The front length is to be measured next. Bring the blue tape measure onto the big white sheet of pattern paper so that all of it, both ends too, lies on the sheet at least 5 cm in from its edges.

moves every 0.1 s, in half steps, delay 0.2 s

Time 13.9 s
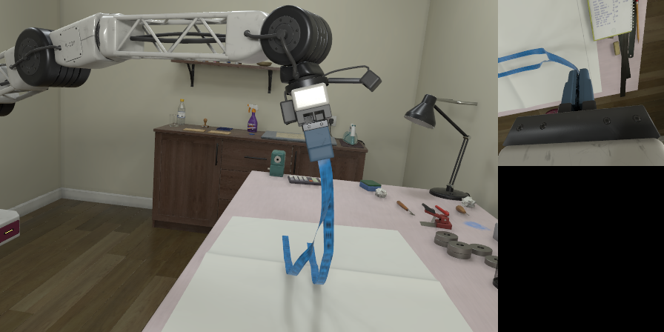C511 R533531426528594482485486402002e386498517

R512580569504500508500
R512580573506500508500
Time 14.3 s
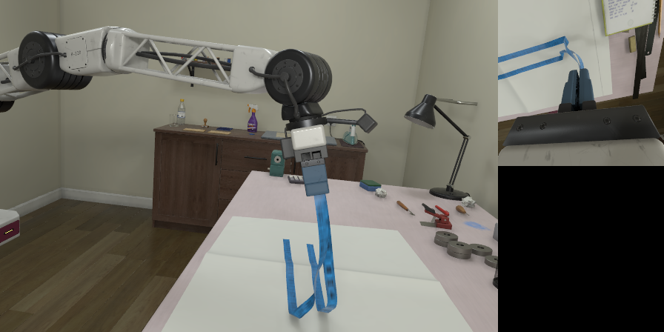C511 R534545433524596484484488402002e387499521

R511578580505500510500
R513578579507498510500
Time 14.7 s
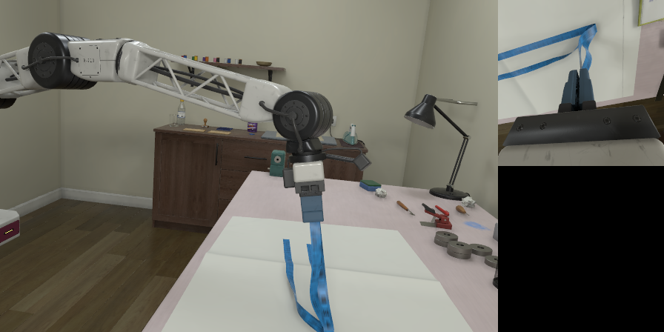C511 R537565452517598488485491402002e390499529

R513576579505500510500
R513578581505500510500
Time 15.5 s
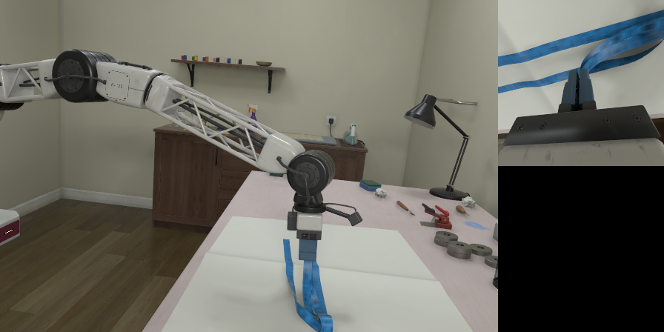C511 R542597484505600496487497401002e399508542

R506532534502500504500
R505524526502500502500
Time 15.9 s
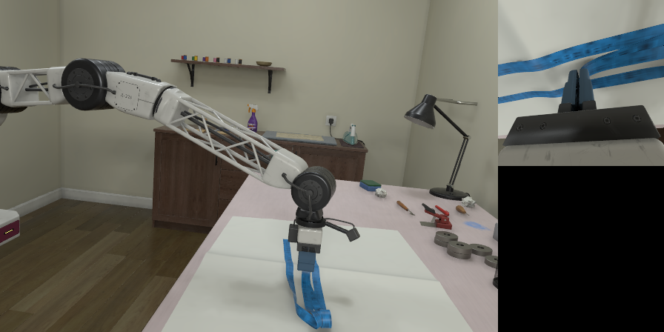C511 R544609496500600499487499401002e402512546

hold
hold
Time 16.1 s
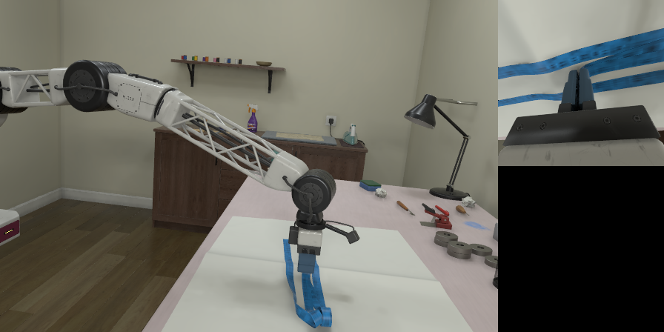C511 R544610498500600500487500401002e403513546

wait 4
R500500498500500500540
R500500498500500500540
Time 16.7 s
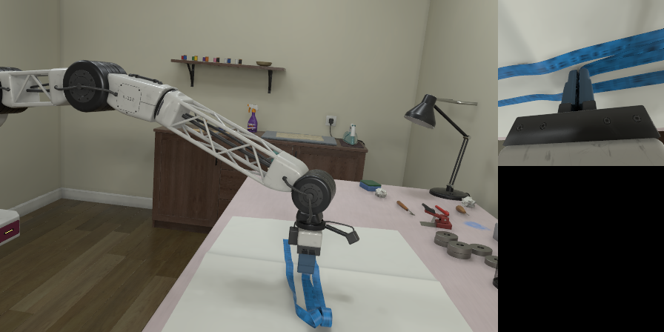C511 R544610498500600500487500401002e403513546

R500500500500500500540
R500498500500500500540
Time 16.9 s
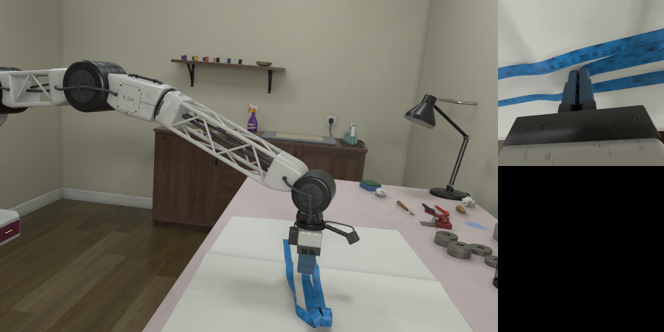C511 R544610498500600500487500401002e403513546

R500500500500500500540
R500500500500500500533
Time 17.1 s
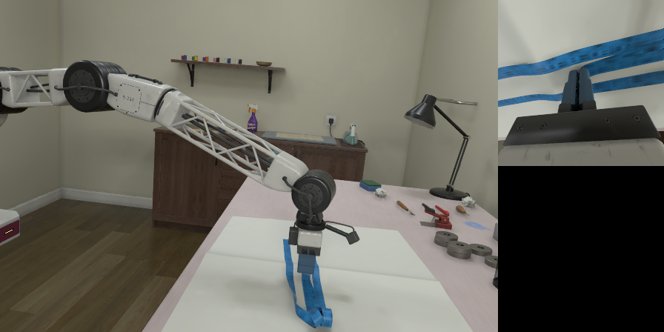C511 R544610498500600500488500401005e403513546

hold
hold
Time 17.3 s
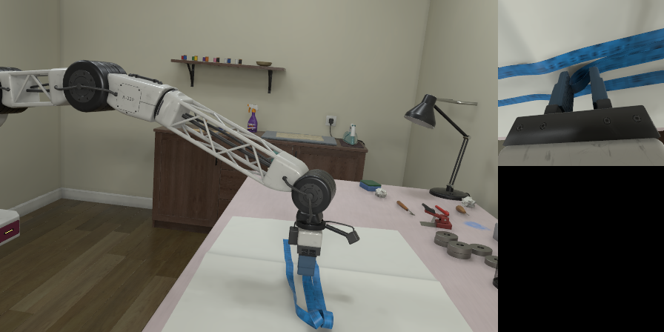C511 R544610498500600500488500401034e403513546

R500490500
R500472500
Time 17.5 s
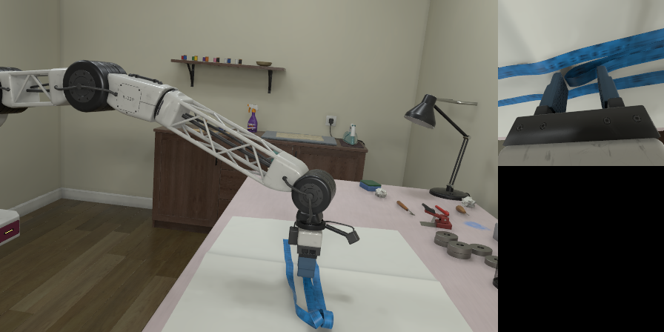C511 R544610498500600500488500401045e403513546

R500446500500500500505e490484503
R498424500
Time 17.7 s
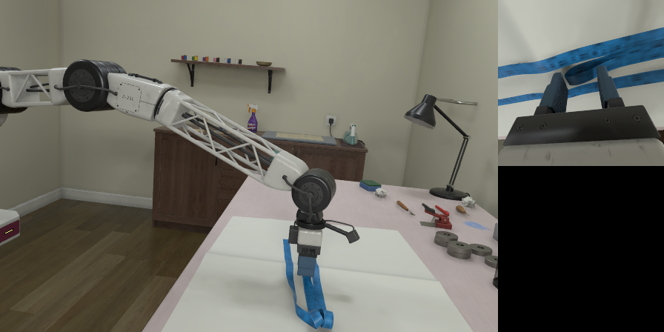C511 R544609498500600500488500401045e403513546

R492408502500500500508
R482400505
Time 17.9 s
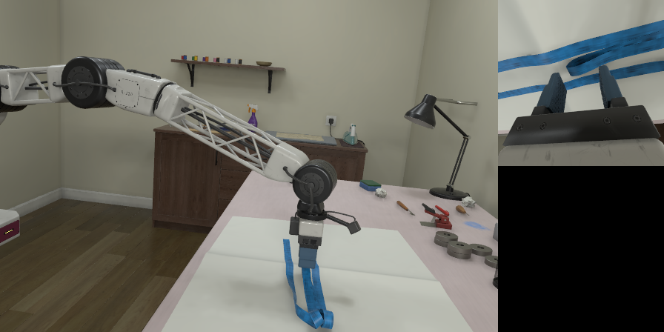C511 R544602498500600500488500401050e402511546

R465406512500500502510
R447414519
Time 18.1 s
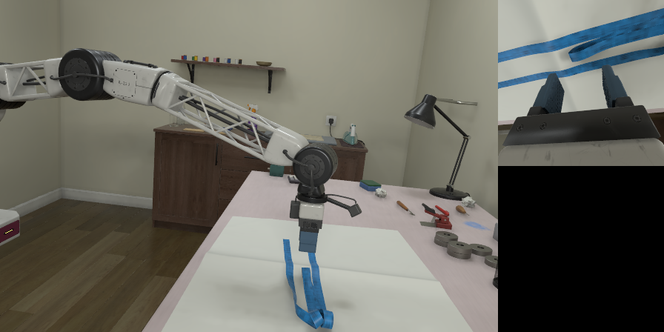C511 R543592498500600500488500401058e400506547

R431426524500500500512e437400522
R419436527e431392522
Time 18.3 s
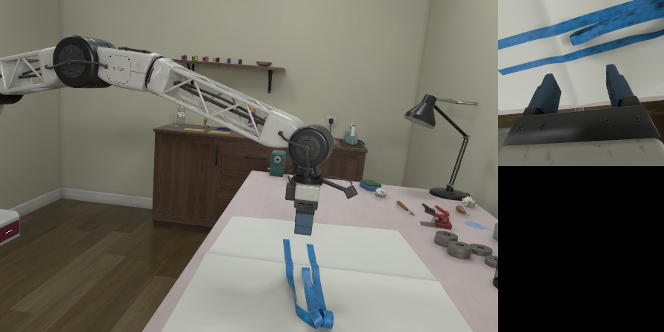C511 R538582500500600500488500401068e396498549

R419444527502500500510e431402522
R425450526
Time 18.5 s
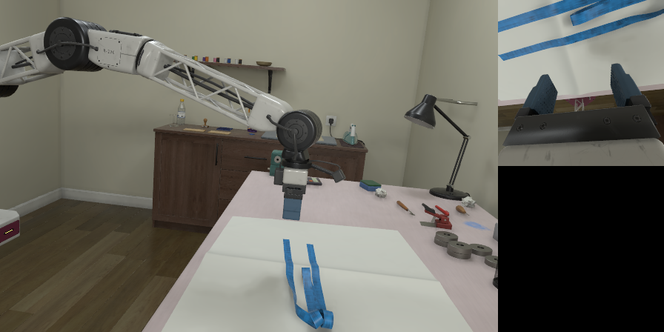C511 R533576502500600499488499401080e389488551

R437460522500500502504
R455470515
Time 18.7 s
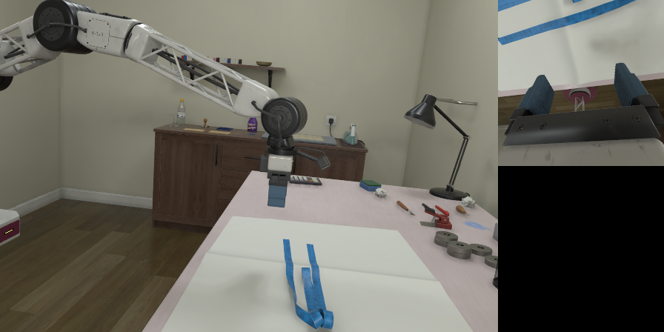C511 R522568505501600500487500401090e381477553

R473484510
hold
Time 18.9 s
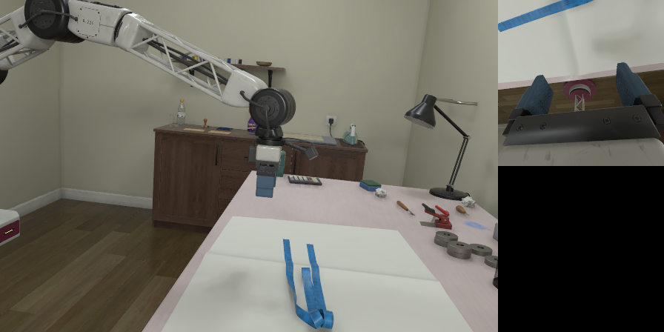C511 R516564507500600500488500401094e375470556

hold
hold
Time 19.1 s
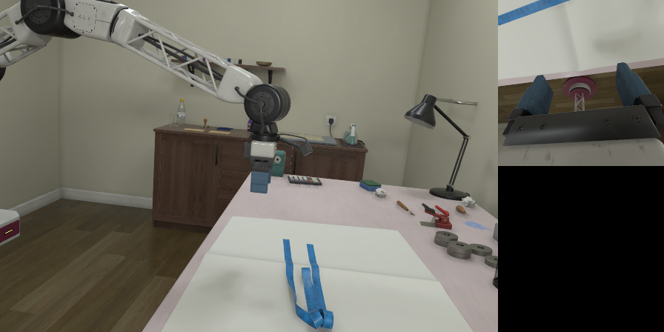C511 R513563508500600500488500401094e372467557

hold
hold
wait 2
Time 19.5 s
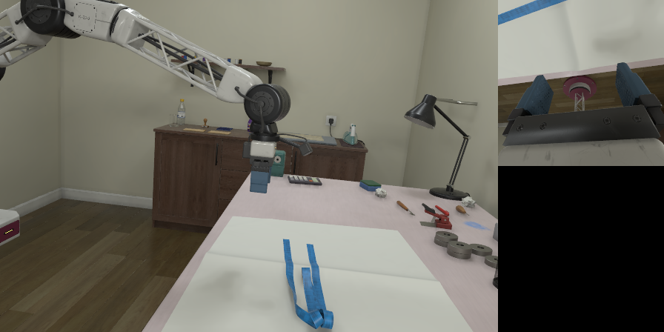C511 R513563508500600500488500401094e372467557

R500500502
hold
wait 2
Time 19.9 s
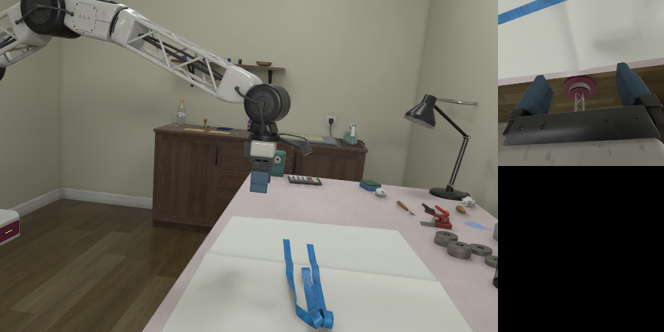C511 R513563508500600500488500401094e372467557

hold
hold
